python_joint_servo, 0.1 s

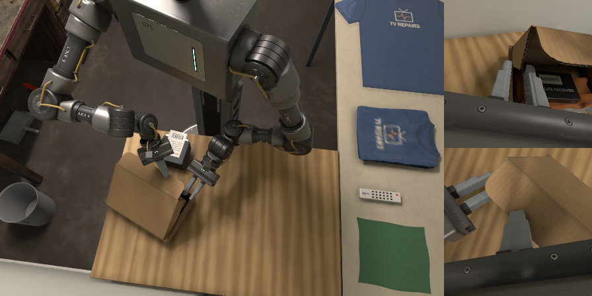R joints 61 10 -96 119 -59 -58 121, 373 65 233, 35 49 -80, 81 -58 0, 0. L joints -5 30 -71 115 63 -23 6, 388 167 172, 92 -13 -36, -15 -99 -3, 20. Torso joints 931. Base. Camera 583 403 1295, -34 -18 -92, -48 88 1
right.servo_j([1.058, 0.176, -1.668, 2.079, -1.029, -1.005, 2.113])
right.gripper.move(0.000)
left.servo_j([-0.085, 0.531, -1.235, 2.014, 1.092, -0.410, 0.096])
left.gripper.move(0.020)
torso.move(0.931)
base.move(0.000, 0.000, 0.000)

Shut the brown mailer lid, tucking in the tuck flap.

right.servo_j([1.054, 0.179, -1.668, 2.078, -1.024, -1.005, 2.105])
left.servo_j([0.051, 0.810, -1.297, 2.111, 0.775, -0.506, 0.293])
torso.move(0.930)
